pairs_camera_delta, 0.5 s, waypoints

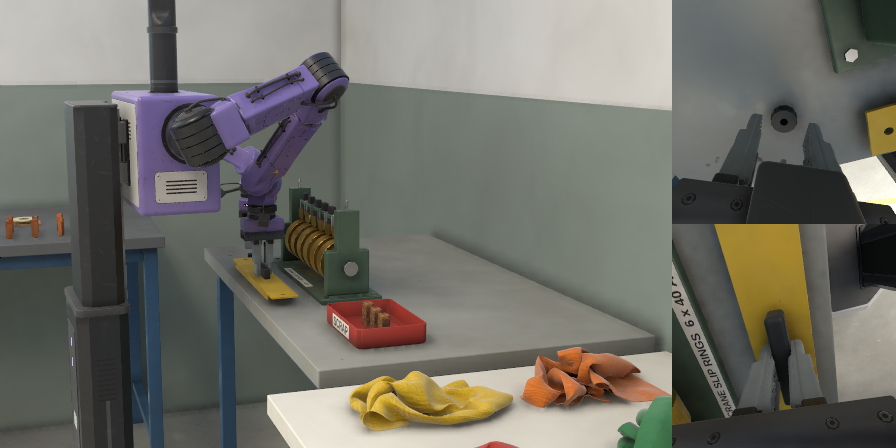R -172 106 2270, 0 98 17, -95 5 -29, 15. L -219 49 2559, 0 98 17, -21 17 -96, 44. Base. Camera 1356, 0 -98 -17

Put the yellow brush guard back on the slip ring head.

R: position x=+28 y=-111 z=-10 rotation rx=-0.2 ry=-0.5 rz=+0.0 grip=-15 | L: position x=+0 y=+0 z=+0 | base forward=+0 left=+0 turn_left=+0.0
